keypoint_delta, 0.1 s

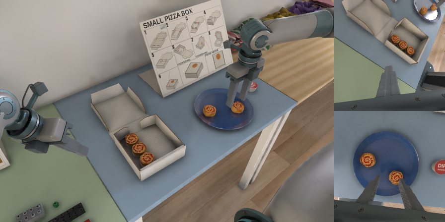R 263 613 670, -1 100 0, 82 0 57, 56. L -223 558 398, 39 88 27, 92 -33 -22, 0. Base. Camera 1421, 1 71 71, 100 -1 0

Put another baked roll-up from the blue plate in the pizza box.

R519502514500500501500499501 L500500500504498499496501501 B500500500
